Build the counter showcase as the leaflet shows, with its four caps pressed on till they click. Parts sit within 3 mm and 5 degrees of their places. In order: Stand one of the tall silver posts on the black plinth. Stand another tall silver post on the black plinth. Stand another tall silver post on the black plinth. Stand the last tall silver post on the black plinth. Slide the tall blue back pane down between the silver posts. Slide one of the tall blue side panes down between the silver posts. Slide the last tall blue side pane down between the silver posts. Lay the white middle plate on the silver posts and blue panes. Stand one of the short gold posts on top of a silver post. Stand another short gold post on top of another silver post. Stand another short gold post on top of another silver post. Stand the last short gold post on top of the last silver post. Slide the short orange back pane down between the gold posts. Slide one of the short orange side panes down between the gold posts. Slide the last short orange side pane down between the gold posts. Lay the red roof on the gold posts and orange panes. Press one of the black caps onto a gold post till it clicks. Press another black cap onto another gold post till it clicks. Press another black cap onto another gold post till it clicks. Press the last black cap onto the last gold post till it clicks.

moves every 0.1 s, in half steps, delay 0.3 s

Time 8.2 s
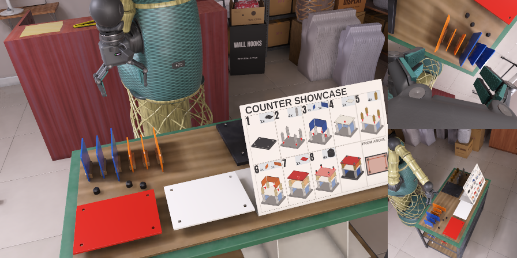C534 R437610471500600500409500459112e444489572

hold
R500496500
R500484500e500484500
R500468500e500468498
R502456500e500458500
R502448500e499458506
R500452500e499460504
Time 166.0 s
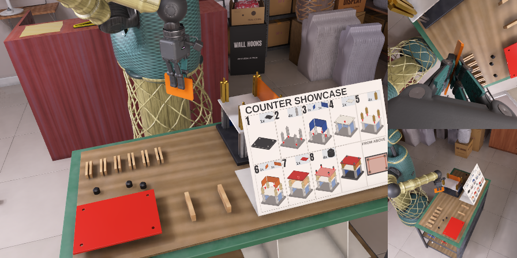C534 R480612483500600499448499415003e369513488

R579482535500464500500e573494489
R577482535500464500500e573496491
R577480535500464498500e570498493
R577482535500466498500e572500495
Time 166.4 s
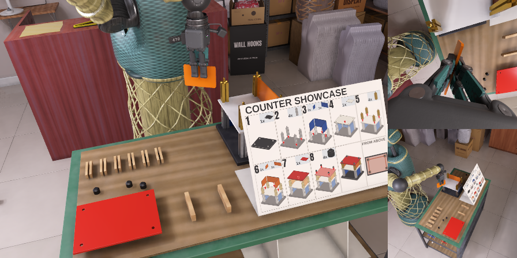C534 R497608491500600499474499403003e386510485

R577486533498466498500e572502495
R575490532498466498500e572504495
R570496531500468498500e568506496
R549506523500478500500e549510497
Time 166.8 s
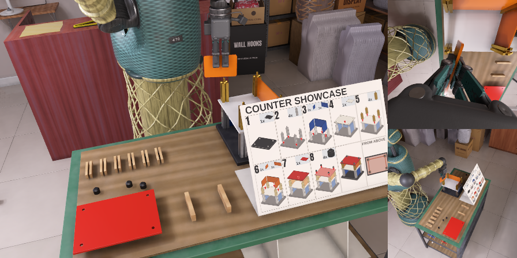C534 R514604499500600499501499400003e402509484

R526516513500488500500
R509512504500494498500
hold
hold
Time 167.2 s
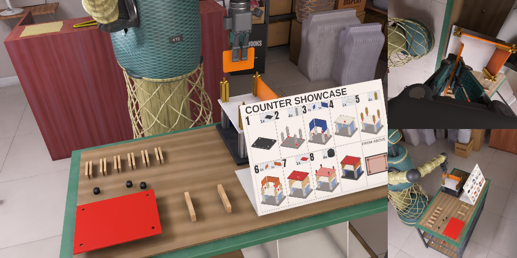C534 R529603505500600498523498403003e417511483

hold
R500510500
R500522502502502500500
R500524502
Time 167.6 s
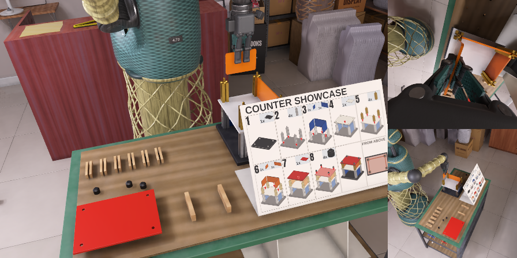C534 R530605506501600498526498403003e418512483

R500520500
R500520500
R500522502
R500526502e506514491
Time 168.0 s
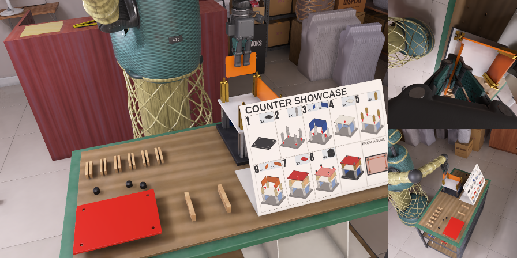C534 R530608506501600499525499403003e419513482

R500532500
R500544500
R502554502e513524486
R500556502
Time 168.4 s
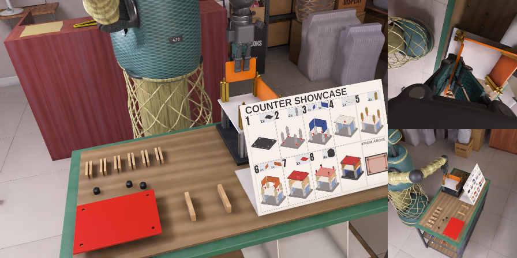C534 R530614506501600499525499403003e421515481

R500550500
R500538502
R500522502
R500508502
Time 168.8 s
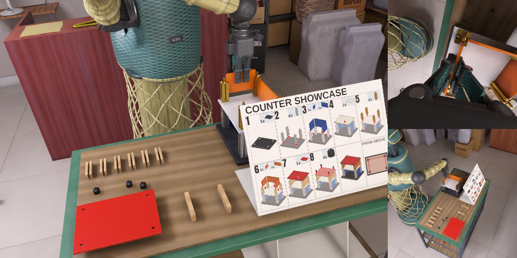C534 R530625506501600499525499403003e424520479

hold
hold
R500500500500500500500
hold
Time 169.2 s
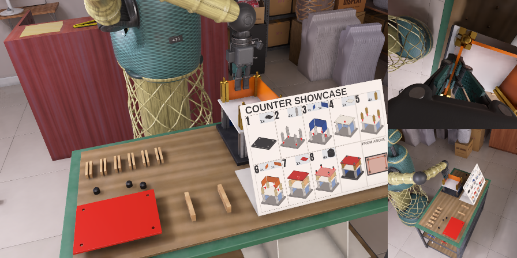C534 R530630506501600499525499403003e426521478

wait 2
R500500500500500500518
hold
R502502502
hold
R500492500
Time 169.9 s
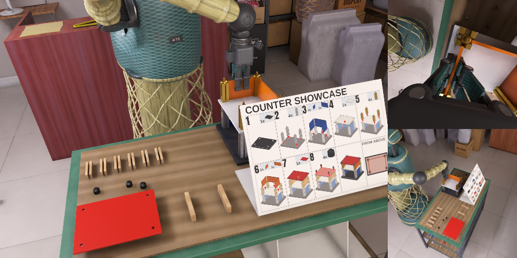C534 R530630506501600499525499403014e426521478

R500468500
R500446500
R500434500e476478510
R497430495503498496500e460484505
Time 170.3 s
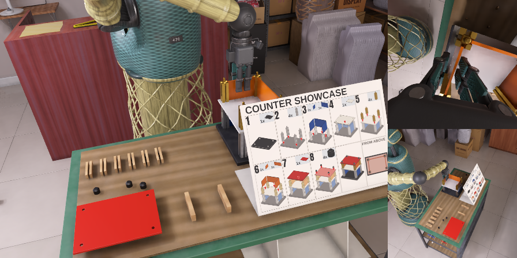C534 R530630506501600499525499403024e426521478

R488432488506496489500e435492498
R477442482510494481500e411510488
R467464478511490474500e392534478
R464488473514488470500e383556472
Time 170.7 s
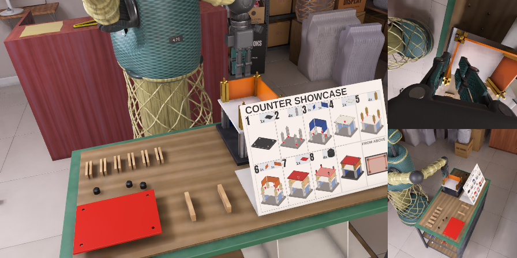C534 R530616506502600499526499403024e420516480

R465504471514486468500e385574473
R465514471514486466500
R462518473514488466500
R460520472512490466500
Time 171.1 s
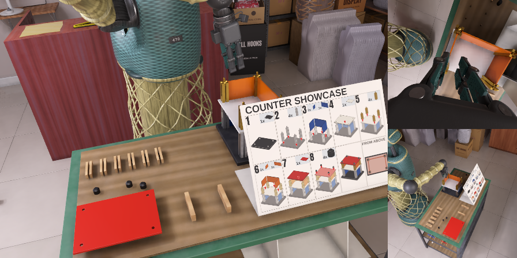C534 R522608500523597510534502406024e398523476

R461520470510490465500
R459520470508492465500
R459522468507494465500
R459522466505496462500e396598522
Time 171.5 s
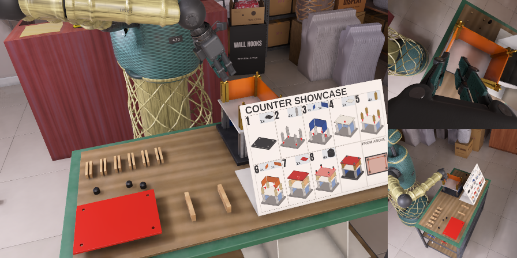C534 R514612493545587522543501410024e374541472

R459520466501498462500e401600529
R455522467499502461500e410586538
R455522467499504463500e410580545
R456522463496506465500
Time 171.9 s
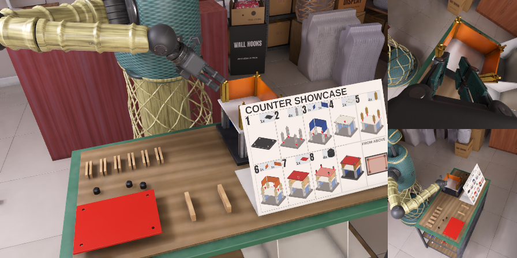C534 R505616486565570528546492412024e351561475

R454524461492508464500
R450526460490512466497
R448526460488516467500
R447526458485520471500
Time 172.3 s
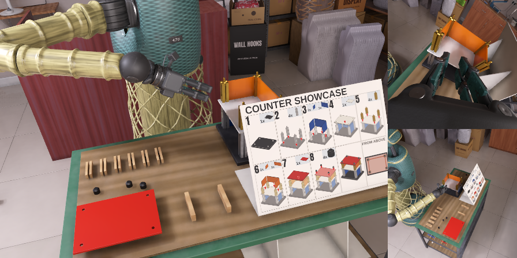C534 R494621478583550524539478411024e332579484

R447528458484524477500
R447528458483526481500e449526556
R449526458482526487500
R451526458479528490500
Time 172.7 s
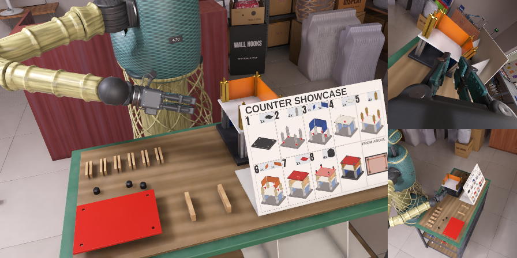C534 R483627468595531509521461410021e317592496

R450526460478528496500
R448526460480530500500
R452524461479530504500
R454526461478530508500e482486521
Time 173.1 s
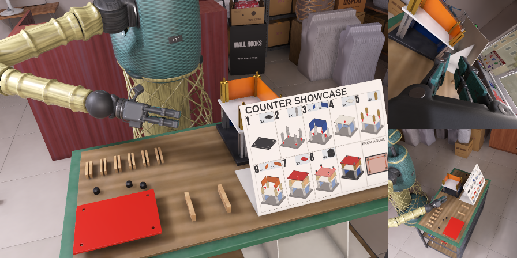C534 R471633459597521485499448415021e307598508

R454524461479528512500e489482514
R454524465481528517500
R457522468482528519500
R457524466484528521500
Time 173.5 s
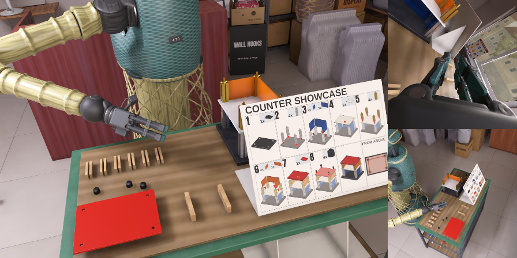C534 R460638450590520461483434427021e301597514

R457524466483526523500
R459522468485524524500
R463520471487524526500
R465518471489522528500
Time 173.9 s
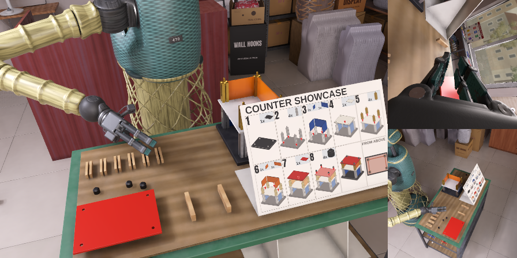C534 R450643442576525440479422440021e300593516

R464518473489522528500
R464518473489522528500
R464520473491522529500e513512484
R467520471490520531500e518512479
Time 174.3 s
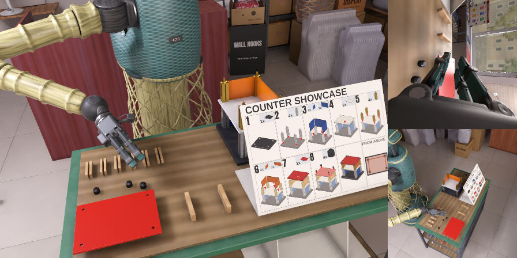C534 R443647436561531427485414451021e300592515

R466524473490520531500
R468526474491520527500
R477532482492516521500
R486532487495510515500
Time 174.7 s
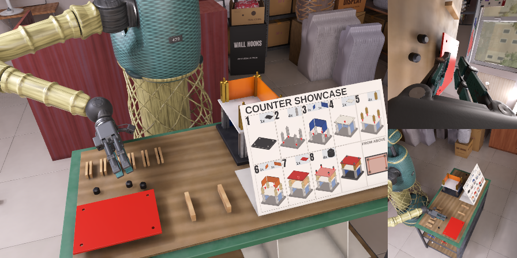C534 R433652428538536415499408460021e303594512

R495518493497506508500
hold
R502500502
hold
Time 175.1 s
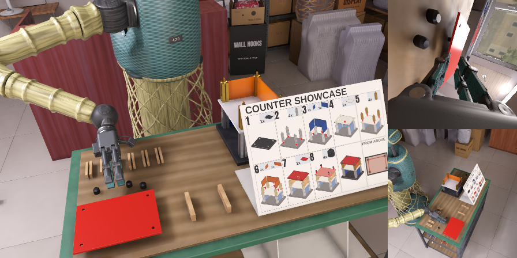C534 R428658424524536410508407465021e307596508

R500502498
R500510488
R502518480498500500500
R502520476498502502500
R505518474
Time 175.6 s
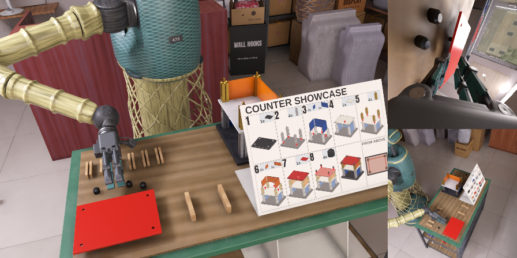C534 R428659424523536410508407465021e307596507

R507512475
R507510475
R506508477
R508506481496500499500e507514493
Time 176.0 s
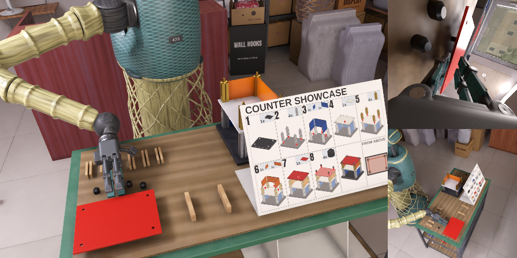C534 R429663419523535409508406466021e310597503

R504498489486500497500
R500490498477500494500
R502482502473500493500
R502484502477500494500
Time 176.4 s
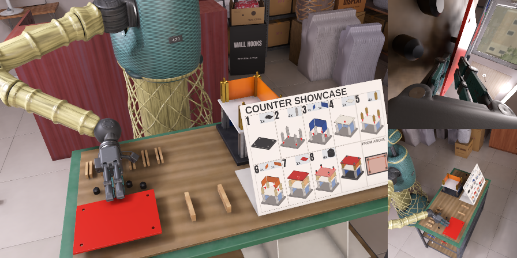C534 R430665414523534409508406467021e313599501

R502484500487500495500
R500486498494500499500
R502490500
R502496500
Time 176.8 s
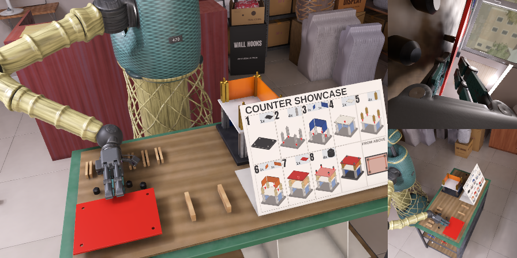C534 R430662414524517404503401483021e313602501

hold
R500498500500500500479
hold
hold
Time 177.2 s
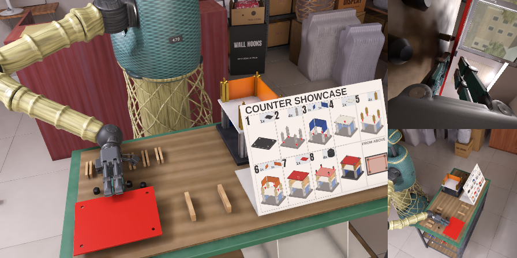C534 R430661413524514404503401486021e313602501

hold
hold
hold
hold
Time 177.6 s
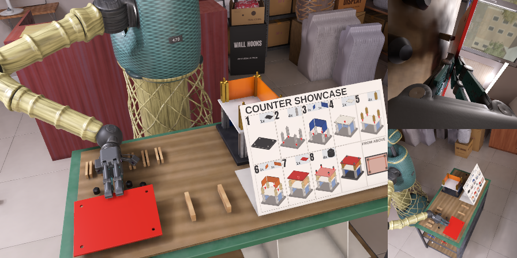C534 R430661413524515404503401486005e313602501

hold
R502476502
R502452500
R502432500
R504426503498498500500
R506424503e483484517
R506422503498498500500
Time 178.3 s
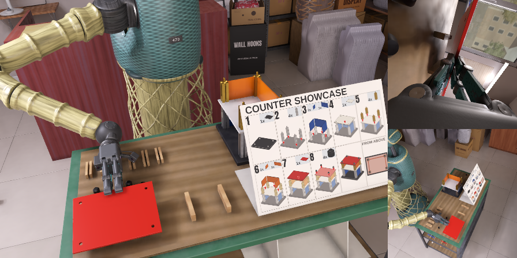C534 R430656413524515404503401485005e312600502

R509424506498496500500
R511420506496494497500
R513420508496494497500
R516422511498492500500
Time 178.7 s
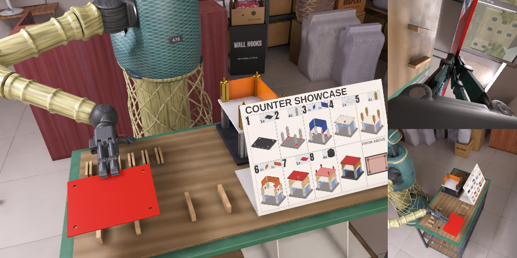C534 R431640414525516404503401485005e309595505

R518438511498492500500
R514452511496492499500e495472503
R514458511496492497500e496464501
R514454511498492498500
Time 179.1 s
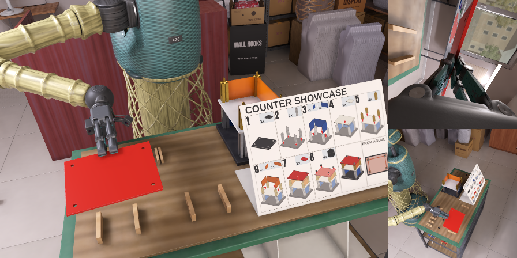C534 R434623416530515406503401485005e306590508

R519456516498490500500
R525456519498488500500
R529454520496486497500e502454502
R541452530496480497500e502454502
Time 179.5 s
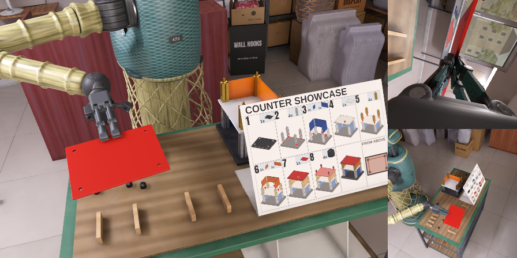C534 R437613418536514408503401486005e305584509

R559444543497470495500e497462506
R571454554497464495500e502468500
R571478554497464495500e509476494
R570490551497464495500e514470488
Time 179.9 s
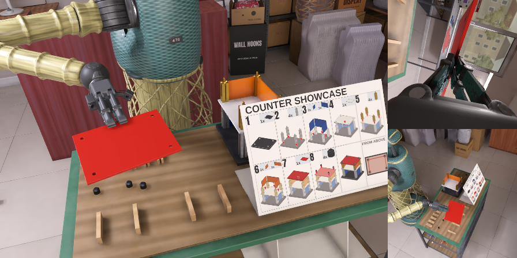C534 R441607422543513411504401487005e305577510

R570496551497464495500e522462482
R571498554497464495500e527462476
R573500556497462495500e523480476
R573500556497462495500e523506472
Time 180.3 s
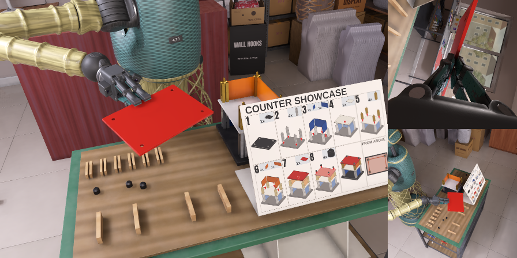C534 R458599434568510428504401490005e306570509

R571500554497462495500e524524468
R571498554497464493500e525530466
R571498556497464493500e531536463
R560498548497468495500e524538468
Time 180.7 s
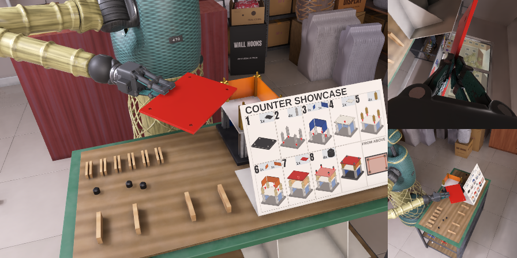C534 R474599447586507450504400494005e312565503

R546500537497476495500e521540473
R539500532499480496500e518546477
R537500529499482496500e518554479
R534500525499484496500e516540481
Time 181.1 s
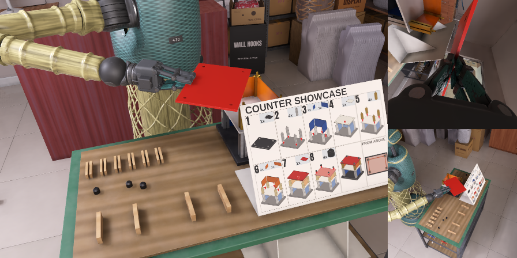C534 R488598458597504474503400497005e318570496

R529502522499486496500e520514481
R525500521499486496500e526482480
R525502521498486498500e526468480
R527500521498486498500
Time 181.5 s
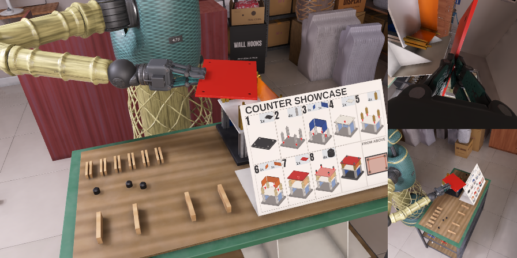C534 R495599464599503488502400498005e322579491

R534504527498484498500
R550512538499474496500
R561530546499468496500
R561552546496470497500
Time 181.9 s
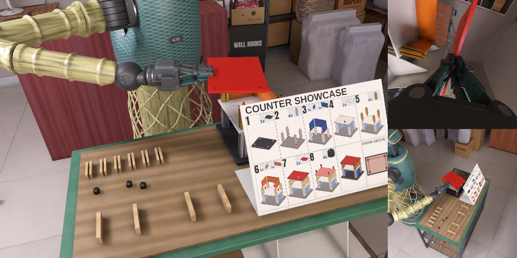C534 R501600469600501499501400499005e328574487

R544562537498478498500
R521558520500490498500
R505542507500496498500e512530488
R500518502e501518496
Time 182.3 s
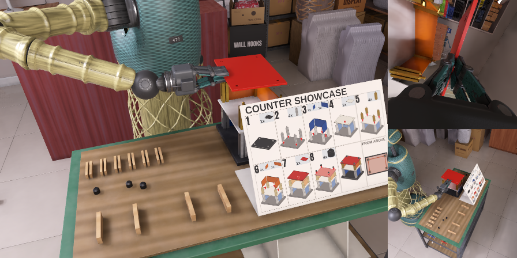C534 R511605477598499518499400500005e346564477

hold
hold
hold
R500502500
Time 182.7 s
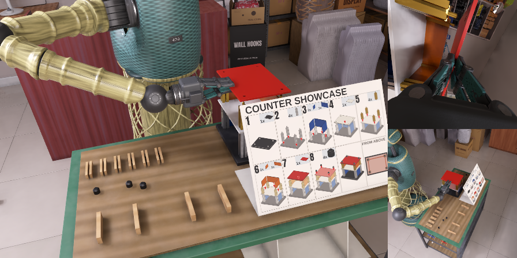C534 R515616480597499526499400501005e351568474

R500506500500502498500
R500508500
R498508502498502500500
R500508502
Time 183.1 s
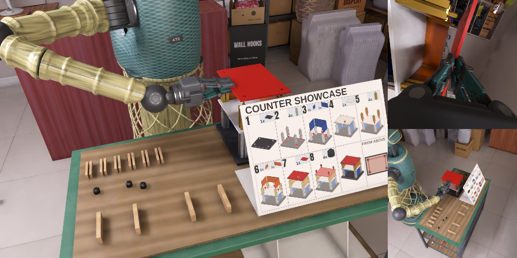C534 R515616480597499526499400501005e351568473

R502508502500500498500
R502508500
R500508500
R500508500
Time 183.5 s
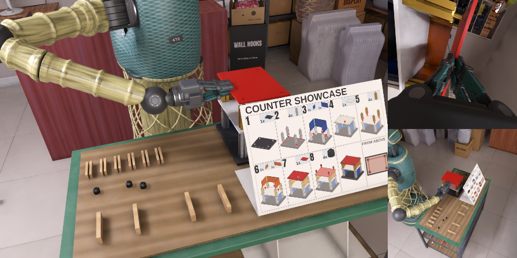C534 R515618480597499524499400502005e351570474

R502508502
R502508502
R500508500
R500506500
